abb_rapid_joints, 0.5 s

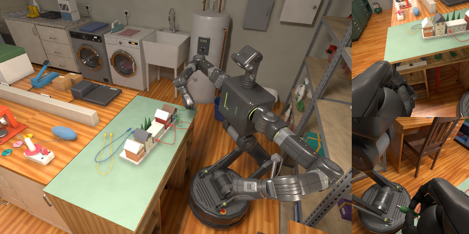R joints 117 90 -122 133 -58 75 142, 184 -265 973, -41 -6 -91, 10 99 -11, 0, tips 18 36 106, 19 56 108, 6 45 62, -10 43 56, -22 42 51. L joints 93 95 -70 89 127 -90 -21, 330 468 1132, -21 -35 -91, -86 50 0, 0, tips 21 -44 80, 18 -47 124, 6 -44 74, -10 -41 67, -22 -39 60. Torso joints 308. Base. Camera 736 817 1865, -28 -73 -63, -94 34 2
T_ROB_R: MoveAbsJ [116.6,90.4,-122.3,133.3,-58.0,75.4,141.7], vmax, fine, tool0;
T_ROB_R: g_MoveTo 0.0;
T_ROB_R: Set_thumb [17.9,35.8,106.2];
T_ROB_R: Set_index [18.5,55.9,108.3];
T_ROB_R: Set_middle [6.3,45.1,62.3];
T_ROB_R: Set_ring [-10.4,42.6,55.9];
T_ROB_R: Set_little [-21.7,41.5,51.2];
T_ROB_L: MoveAbsJ [93.0,94.7,-69.9,88.8,127.3,-89.8,-20.8], vmax, fine, tool0;
T_ROB_L: g_MoveTo 0.0;
T_ROB_L: Set_thumb [20.7,-44.1,80.4];
T_ROB_L: Set_index [17.8,-47.0,124.3];
T_ROB_L: Set_middle [5.9,-43.6,74.2];
T_ROB_L: Set_ring [-10.0,-40.6,66.6];
T_ROB_L: Set_little [-22.1,-38.9,60.2];
Set_torso [308.1];
Set_base [0.0,0.0,0.0];

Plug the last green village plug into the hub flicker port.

T_ROB_R: MoveAbsJ [109.2,49.3,-112.3,113.6,-44.2,78.2,125.7], vmax, fine, tool0;
T_ROB_R: Set_thumb [20.9,56.2,92.7];
T_ROB_R: Set_index [23.5,35.9,93.3];
T_ROB_R: Set_middle [6.3,44.9,62.8];
T_ROB_R: Set_ring [-10.6,42.9,55.5];
T_ROB_R: Set_little [-21.3,41.5,51.2];
T_ROB_L: MoveAbsJ [93.1,94.8,-69.8,88.9,127.5,-89.9,-20.7], vmax, fine, tool0;
T_ROB_L: Set_thumb [21.6,-43.8,80.3];
T_ROB_L: Set_index [17.7,-47.7,124.8];
T_ROB_L: Set_middle [5.8,-43.8,74.2];
T_ROB_L: Set_ring [-9.8,-40.4,67.3];
T_ROB_L: Set_little [-22.1,-38.9,60.1];
